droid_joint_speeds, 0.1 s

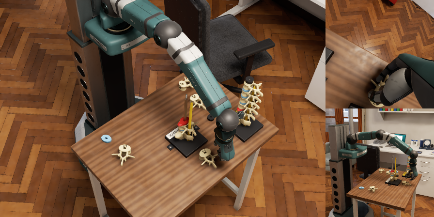R joints 4 72 48 60 10, 687 -25 822, -59 15 -79, 77 -20 -61, 15, tips 15 26 124, 15 68 125, 6 44 74. Torso joints 649. Base. Camera 1212 -777 2183, -47 42 -78, 66 75 0

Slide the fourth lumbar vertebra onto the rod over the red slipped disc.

[0.00, 0.00, 0.00, 0.00, 0.00, 0.88, 0.000, 0.021, 0.001, 0.000, -0.016, 0.000, 0.000, 0.000, 0.000, 0.000, 0.000, 0.000, 0.00]
